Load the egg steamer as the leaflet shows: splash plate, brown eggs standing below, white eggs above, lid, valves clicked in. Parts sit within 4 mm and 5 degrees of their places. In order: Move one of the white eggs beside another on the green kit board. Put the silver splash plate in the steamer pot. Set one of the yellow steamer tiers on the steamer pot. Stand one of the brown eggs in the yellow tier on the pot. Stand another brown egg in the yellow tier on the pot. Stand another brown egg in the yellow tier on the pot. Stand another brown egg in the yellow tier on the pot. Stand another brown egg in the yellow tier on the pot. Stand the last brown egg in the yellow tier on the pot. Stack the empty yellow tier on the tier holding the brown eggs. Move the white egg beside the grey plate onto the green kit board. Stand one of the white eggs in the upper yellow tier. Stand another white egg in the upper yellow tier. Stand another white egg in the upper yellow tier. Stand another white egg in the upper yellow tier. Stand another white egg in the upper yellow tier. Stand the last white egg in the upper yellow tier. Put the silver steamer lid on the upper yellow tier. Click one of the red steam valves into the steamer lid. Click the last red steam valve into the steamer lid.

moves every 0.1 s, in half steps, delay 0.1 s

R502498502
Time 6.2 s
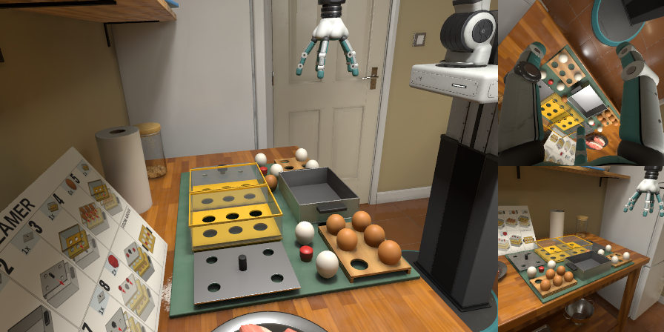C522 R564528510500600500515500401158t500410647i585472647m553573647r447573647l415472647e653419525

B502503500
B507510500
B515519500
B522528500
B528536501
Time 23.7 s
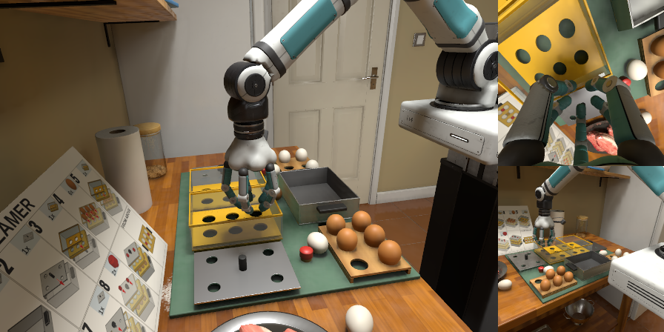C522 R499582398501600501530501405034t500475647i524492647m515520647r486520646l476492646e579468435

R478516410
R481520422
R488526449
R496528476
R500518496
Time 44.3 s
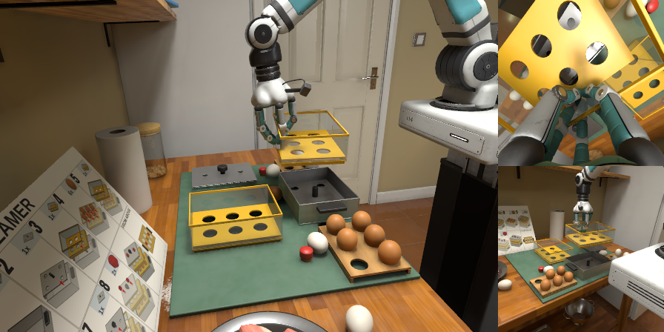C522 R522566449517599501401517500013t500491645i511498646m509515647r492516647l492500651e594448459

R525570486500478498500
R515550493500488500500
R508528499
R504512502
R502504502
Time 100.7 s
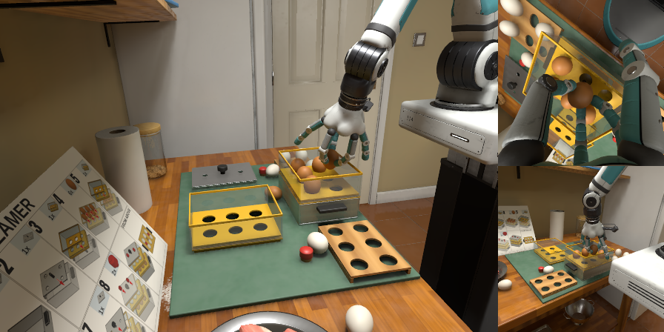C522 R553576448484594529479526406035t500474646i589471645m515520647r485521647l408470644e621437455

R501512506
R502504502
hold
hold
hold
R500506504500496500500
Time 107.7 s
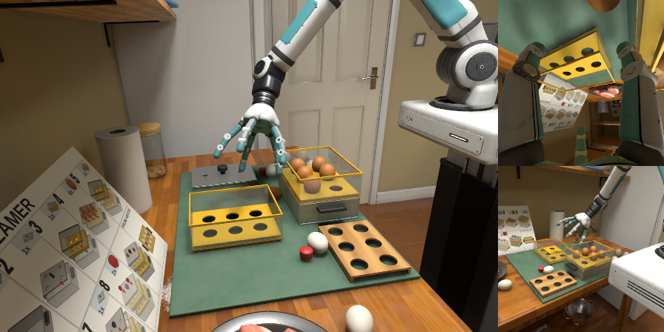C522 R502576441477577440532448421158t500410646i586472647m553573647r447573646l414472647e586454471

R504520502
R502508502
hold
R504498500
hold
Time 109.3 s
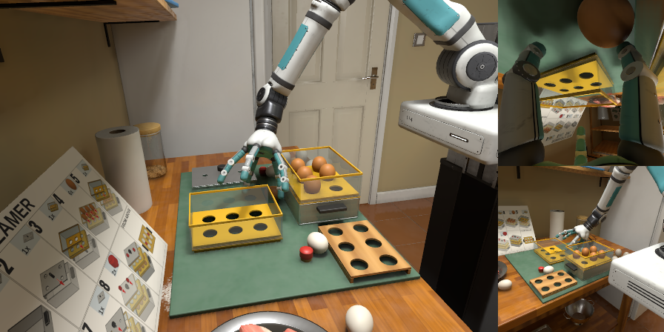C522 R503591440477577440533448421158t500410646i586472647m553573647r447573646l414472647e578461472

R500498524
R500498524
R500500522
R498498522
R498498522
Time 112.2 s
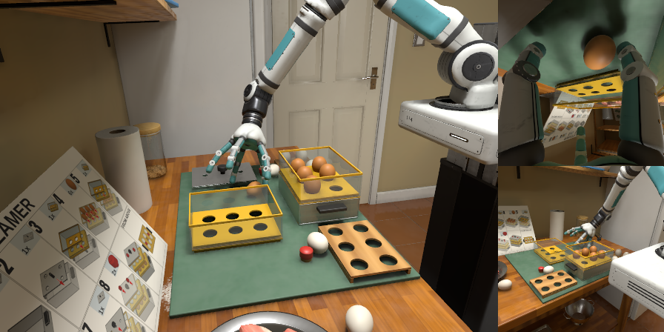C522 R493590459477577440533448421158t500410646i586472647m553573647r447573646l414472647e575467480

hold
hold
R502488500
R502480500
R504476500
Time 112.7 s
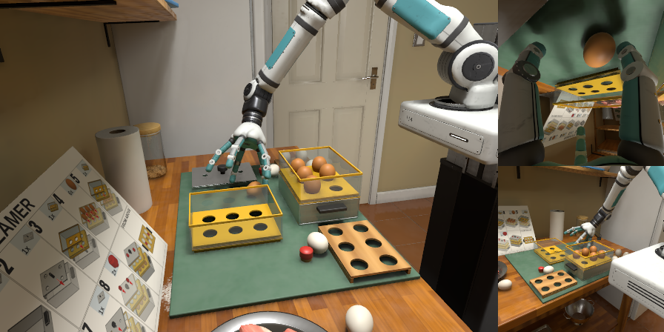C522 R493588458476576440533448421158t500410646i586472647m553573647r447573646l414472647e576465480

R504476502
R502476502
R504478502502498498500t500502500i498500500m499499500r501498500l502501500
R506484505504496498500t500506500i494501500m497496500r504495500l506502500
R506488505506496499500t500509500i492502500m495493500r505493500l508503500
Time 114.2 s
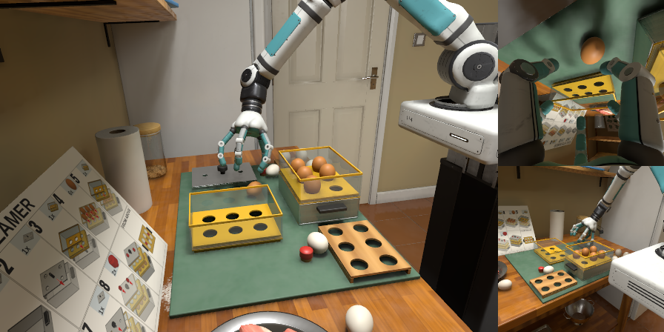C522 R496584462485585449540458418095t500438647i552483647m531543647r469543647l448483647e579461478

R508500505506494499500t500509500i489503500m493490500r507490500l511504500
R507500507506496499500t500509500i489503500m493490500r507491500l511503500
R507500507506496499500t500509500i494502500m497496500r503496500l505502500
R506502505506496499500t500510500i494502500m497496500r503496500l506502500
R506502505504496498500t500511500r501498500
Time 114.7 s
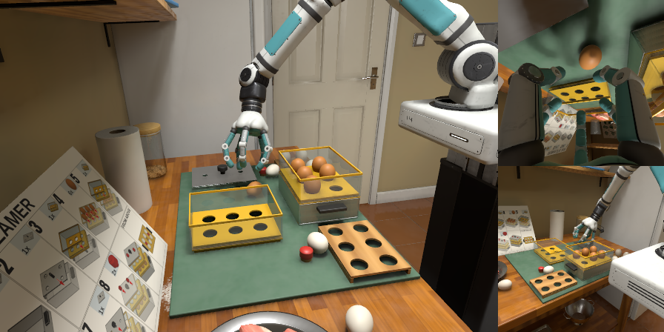C522 R498584463488588453542462418072t500451647i541487647m524534647r476534647l459487647e579461477

R508500505504496498500t500501499i496501499m498497499r502497499l504501499
R508500505506496499500t500504499i491503498m495493498r505493498l509503498
R508502505506494499500t500503500i499500500m500500499r501500500l501500500
R506502505506494499500t500502500i498501500m499499500r501499500l502501500
R506500505506496499500t500506499i494502498m497495498r503495498l506502498
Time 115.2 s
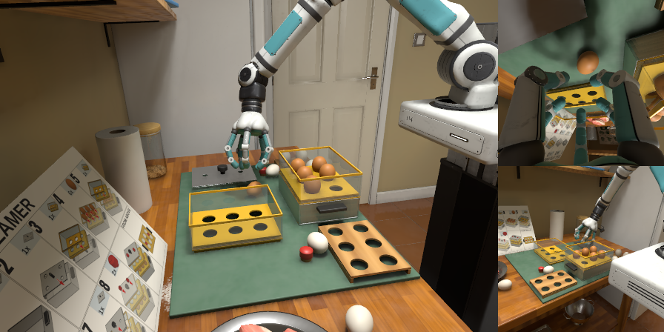C522 R499585464492590458546466418061t500458646i535488646m522530646r479530646l465489646e579461477

R506500505506496501500t500502500i502499500m502502501r498502501l498499500
R508500505506496501500
R508500505506496499500
R506502505506494499500
R506502505506494499500
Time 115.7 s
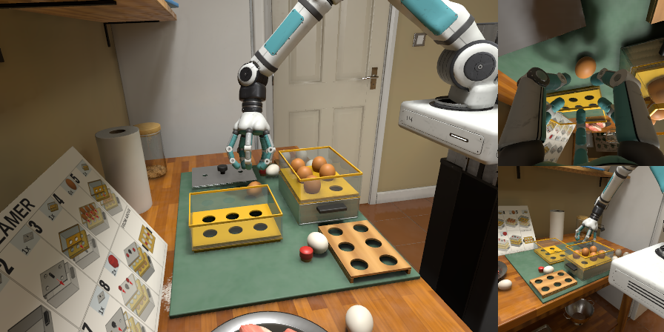C522 R500586466494593463549470418062t500460646i537488646m523531647r477531647l463488646e580460476

R506502505506496499500i501500500
R505500506506496499500
R507500507506496499500
R508502505506496499500
R506506503506496499500
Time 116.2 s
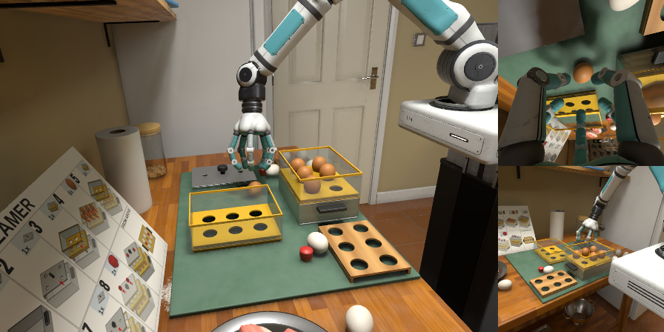C522 R502587467497595468552474419063t500460646i538488646m523532647r477532647l463488646e580460475

R506516503504496498500
R504522500504496500500
R502518498
R504510498
R504504500
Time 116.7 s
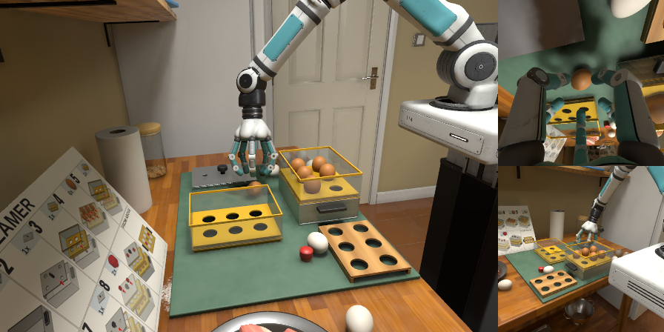C522 R502591467498596471554476419063t500460646i538488646m523532647r477532647l463488646e578462474

hold
hold
R502504500498504500500
R502510500496510498500
R502516498494514497500
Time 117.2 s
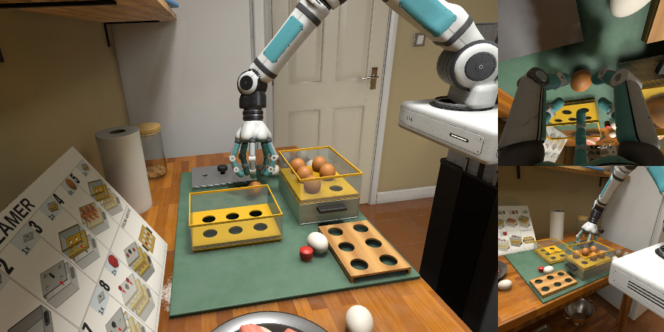C522 R502593467498595469551475418063t500460646i538488646m523532647r477532647l463488646e577463475

R500522496494516499500
R502528496494516499500
R502532496496512500500
R500530496498508500500
R500526496
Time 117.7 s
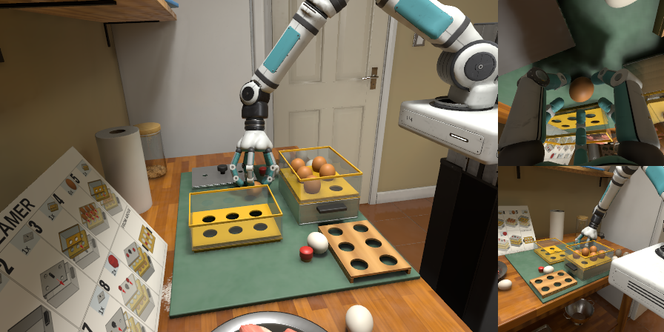C522 R502601466495594466540471413063t500460646i538488646m523532647r477532647l463488646e574467476

R502514498500500502500
hold
hold
Rt500501500i499501500m499499500r501498500l501500500
Rt500504500i495502500m497496500r504495500l504501500
Rt500508500i492503500m495493500r506493500l508503500
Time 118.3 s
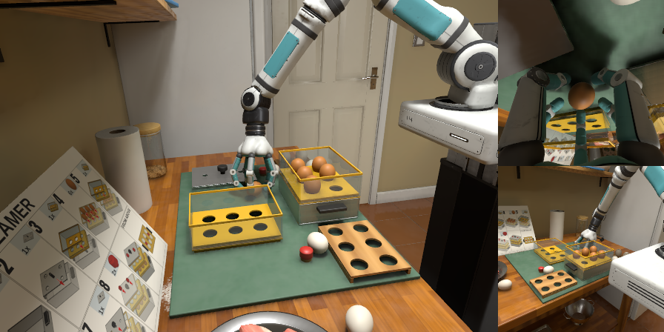C522 R502603465494594466540471413061t500461646i537488646m523531647r477531647l463488646e573468476

Rt500510500i490503500m493491500r507491500l510503500
Rt500511500i489503500m493491500r507491500l511504500
Rt500511500i500499500m493490500r500499499l511504500
Rt500506501i501500500m493490500l499500500
Rt500502498i491503497m496495497r506491496l506502497
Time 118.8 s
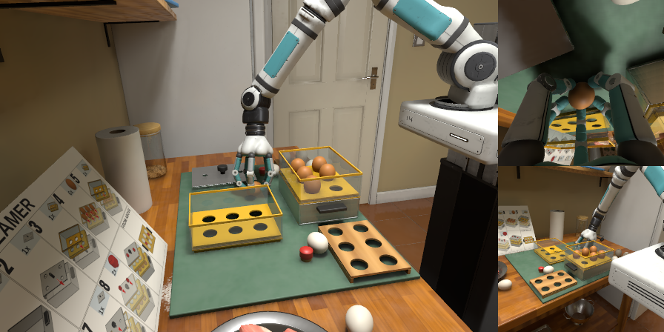C522 R502603465494594466540471413041t500473648i531490648m516522648r482526648l472491648e573468476

Rt500506496i484505494m493490493r510485494l512503494
Rt500510493i481506492m490486489r513482491l518505491
Ri483506493m491487491r512484492l517506492
Rr512485492l516506492
Ri484506493
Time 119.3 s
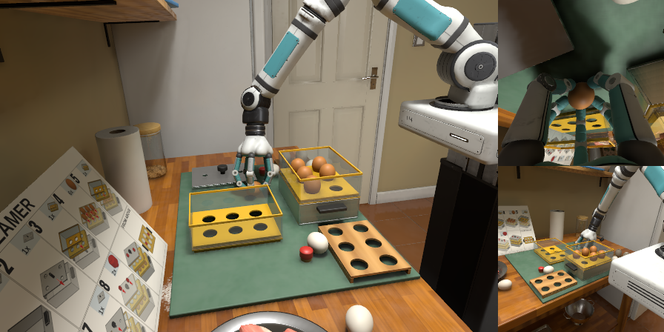C522 R502603465494594466540471413039t500473646i529490647m515521647r483524647l473491647e573468476

hold
hold
R502480502
R502460502
R502438502500504498500
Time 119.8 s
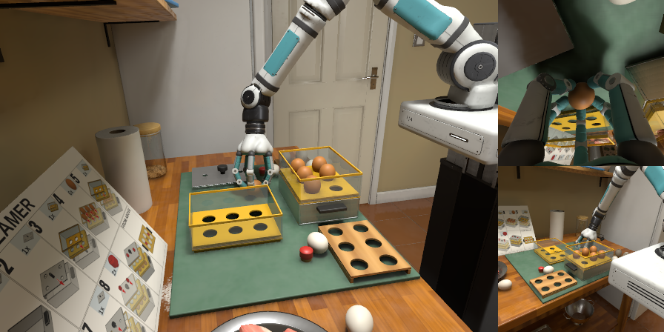C522 R502599466494594466540471413039t500473646i529490647m515521647r483524647l473491647e575466476

R502422502500506496500
R502404500501510494500
R504396498501514492500
R513398485501520490500t500510496i484507494r510485493
R525410470501528488500
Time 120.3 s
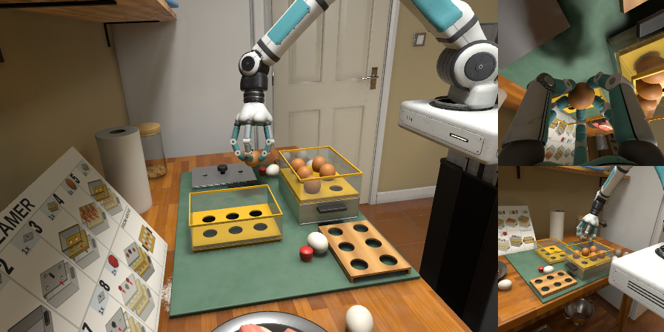C522 R503574464495594467527470409039t500473646i529490647m515521647r483524647l473491647e587453473

R536438455503532486500
R545464444503532486500
R550484438503532486500
R552494436503534486500
R552498434503534486500
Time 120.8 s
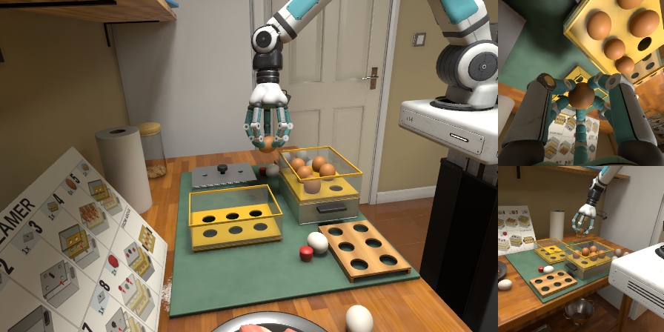C522 R515565449498596472493472404039t500473646i529490647m515521647r482524647l473491647e599445465

R552498434503534486500
R554498434503534486500
R554498434503534486500
R554498434503534486500
R554498434503534486500
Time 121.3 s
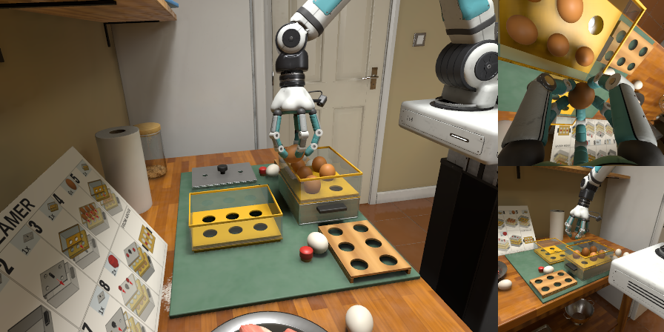C522 R530565430501597476459479412039t500473646i529490647m515521647r482524647l473491647e608441459

R552498436503534486500
R552500436503534486500
R554506436503536486500
R552510436503536486500m490487492l515507492
R552520438503534486500
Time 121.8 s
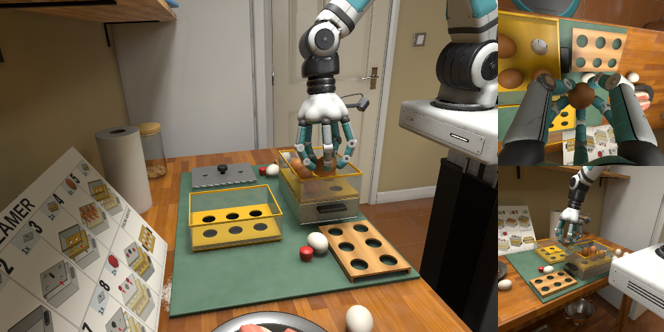C522 R544566411506598479429489430039t500473646i529490647m515521647r482524647l473491647e613439453

R552528438503534488500
R549536440505534488500
R551544440507534489500
R549548440505536490500
R549548440505536490500
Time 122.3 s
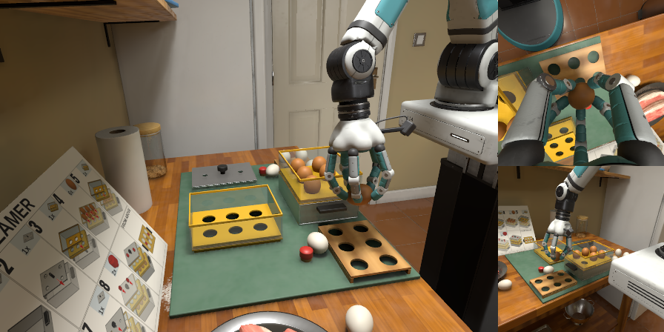C522 R558578393510598482410501457039t500473646i529490647m515521647r482524647l473491646e610442443

R547548444505532490500
R543548449505530490500
R531544467503520494500
R516538483500508498500
R506522497
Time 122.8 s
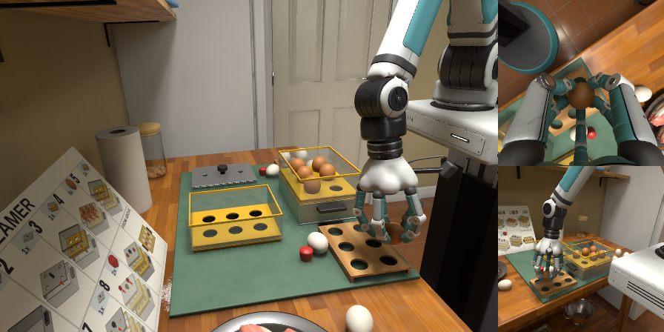C522 R567591382513598484403509479039t500473646i529490647m515521647r482524647l473491646e605448432

R502510500
R502502502
hold
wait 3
R502498504
hold
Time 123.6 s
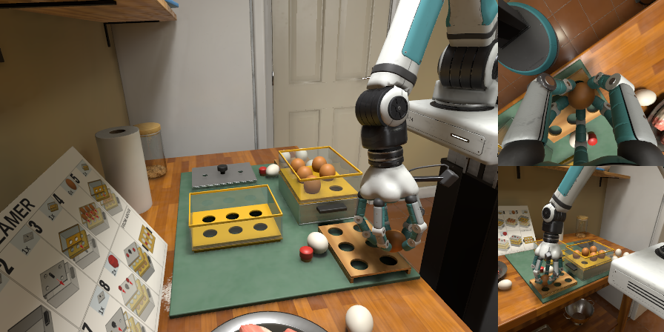C522 R567593382513598484403509478039t500473646i529490647m515521647r482524647l473491646e605449432

Rt499510496i485506494m491486491r511486493l516507492
hold
hold
R502508500
R502518498
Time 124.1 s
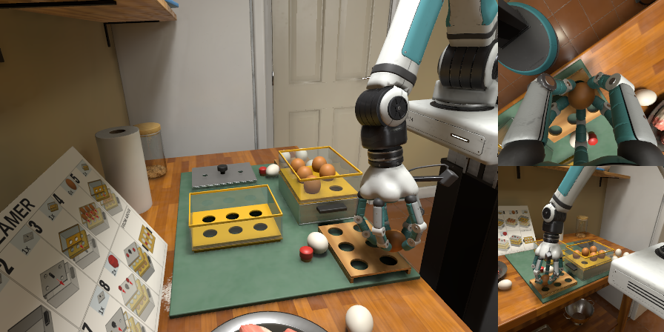C522 R568594382513598484403509478039t500473646i529490647m515521646r483524647l473491646e604449431

R502522496
R502520498500502500500
R504518500
R502514502t499507497i489504496m493490494r508489495l512505494
R502506502t500503499i496501499m497496498r503496499l504502498
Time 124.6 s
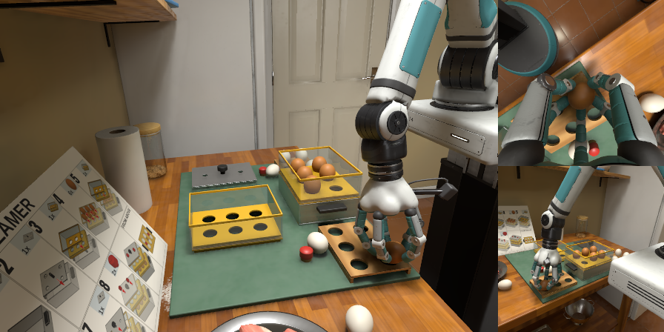C522 R568599381513598484403509479039t500473646i529490647m515521646r483524647l473491646e601452428

R502500502t500499500i501500500m500501500r500501500l499500500
Rr499500500
Rt500499500m500501500r499500500l499500500
Rt500499500i501500500r499500500l499500500
Rt500497500i502499500m502502500r498502500l497499500
Rt500493500i506498499m505507499r496506499l494498500
Rt500494500i505499499m505506499r497504499
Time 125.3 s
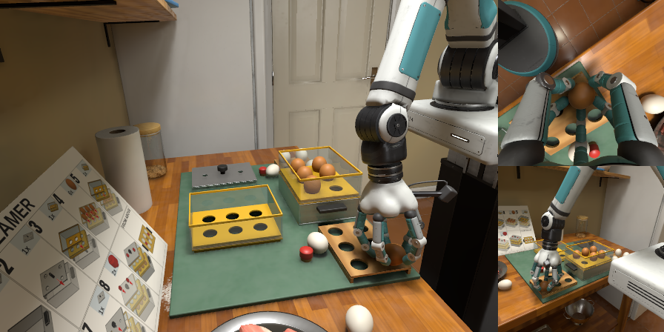C522 R568600381513598484403509479046t500469646i532489647m517524647r481526648l470491647e601453428

Ri502500500m503504500
Ri499500500
hold
Ri499500500r500499500
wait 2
R500486504
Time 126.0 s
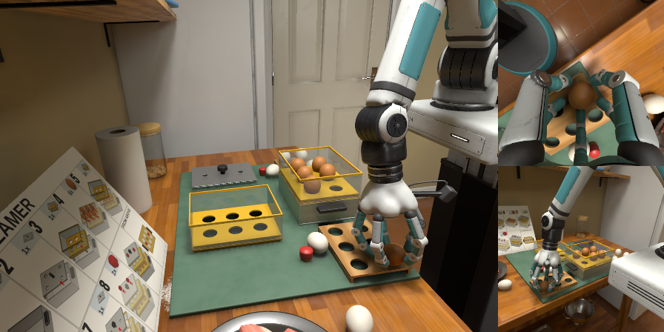C522 R568600381513598484403509479056t500464646i535488647m521529647r478529647l466489647e601453428

R499472506
R499468506
R499472506
R500482504
hold
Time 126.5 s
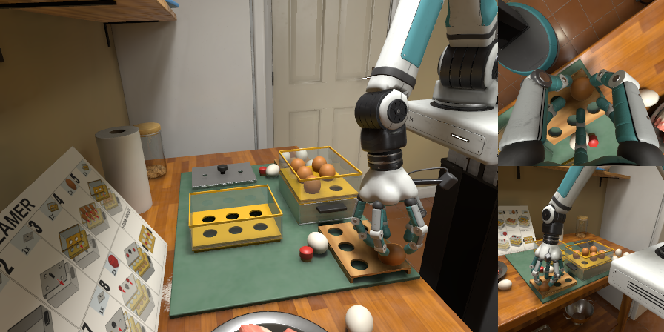C522 R567593382513598484403509479056t500464646i535488647m521529647r478529647l466489647e604449431

hold
hold
Rt500497501i504499501m502502501r499502501l496498501
Rt500484505i518495503m509513504r491513504l482494503
Rt500468505i552483498m521528504r480528504l456485502
Rt500454500i562480490m527537500r473537500l438480490
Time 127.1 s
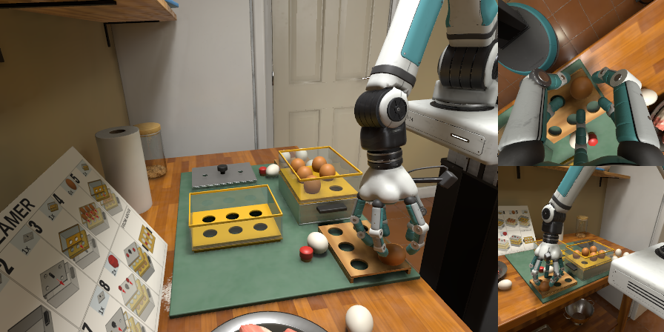C522 R567593381513598484403509479086t500448651i554483650m530541651r470541651l448483651e604449431

Rt500465496i553483484m523532496r477532496l445482484
Rt500477495i530490485l467489485
hold
Ri510497492l492498494
Rl494498495
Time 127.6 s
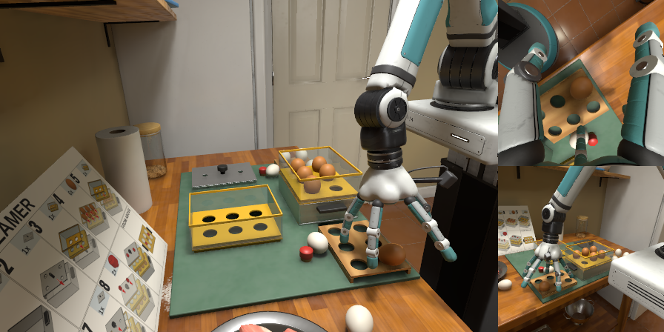C522 R567593381513598484403509479158t500410647i608465633m552572647r447572647l393465635e604449431

R502498502502500502500t500508500m499498500r502498500l494498494
R504496500504504504500t500512500m496495500r504495500
R504494498505506506500t500511499m495492499r506492499
R504494498507506509500t500508499m494492499r506492499
R506494499507508509500t500506499m494492499r506492499
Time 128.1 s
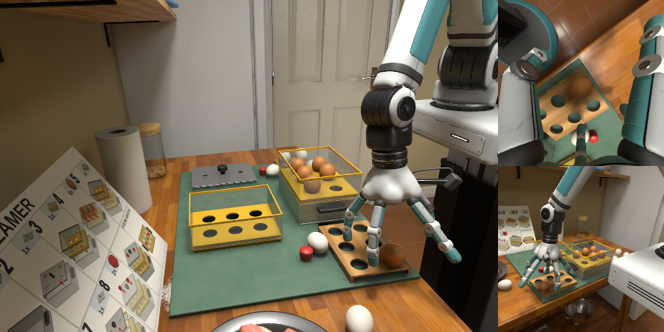C522 R567593381508599488402506483141t500423647i613464629m547564647r454564647l387463629e606448431

R506494499507508509500t500505500m494492500r506492500
R504492498507508509500t500505500m494491500r506492500
R504492498507508509500t500505500m494491500r506491500
R504494498507508509500t500507500m493491500r507491500
R506496499507506507500t500507500m493491500r507490500
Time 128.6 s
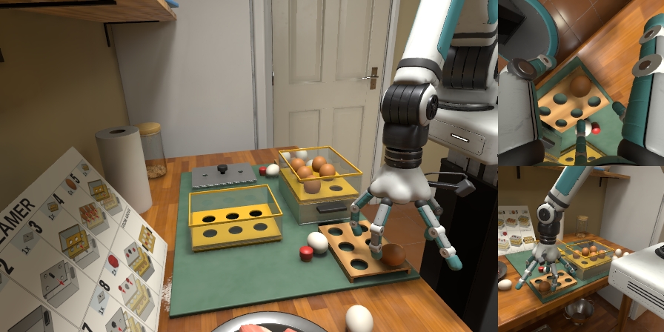C522 R568591380498600495400498492111t500433646i613464629m536550646r464550647l387463629e610447429

R506494499507506507500t500508500m493490500r507490500
R506494499507508509500t500508500m493490500r507490500
R504494498507508509500t500508500m493490500r507491500
R504494498509508509500t500508500m493490500r507491500
R504494498509508509500t500508500m493490500r507490500
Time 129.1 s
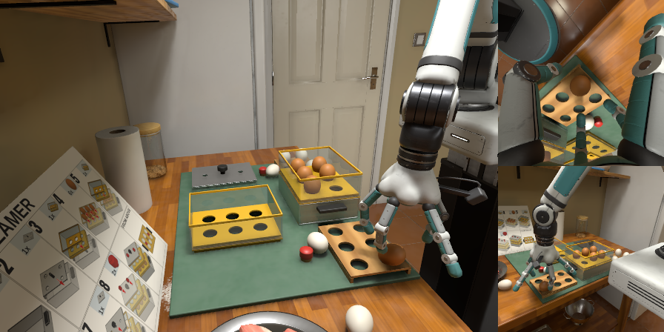C522 R569590379491600503400491498083t500444646i613464629m527537647r473538647l387463629e613447427

R506494499507506509500t500510500m493490500r507490500
R506494499507506509500t500510500m493491500r507490500
R504494498507508509500t500511500m497496500r503496500
R504494498507508509500t500511500m497496500r503496500
R504494498507508509500t500511500m498497500r502497500
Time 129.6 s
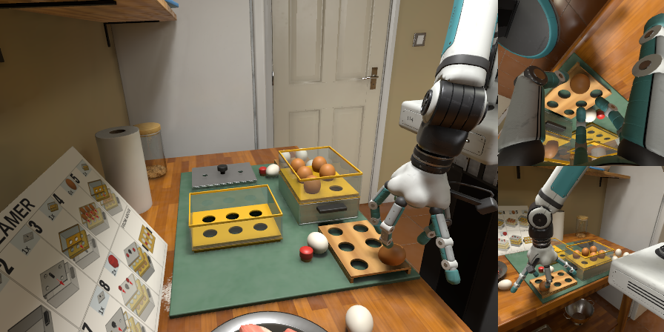C522 R570589378484598511401483504055t500460646i613464629m520527647r481527647l387463629e615448425

R506494497507508509500t500503500m499499500r501499500
R506494499507506509500t500503499i498500501m497496499r503495499l502501502
R504494498507506509500t500501500i500500499m499499500r500499500l500500501
R504494498507508509500t500504500i501500499
R504494498507508509500
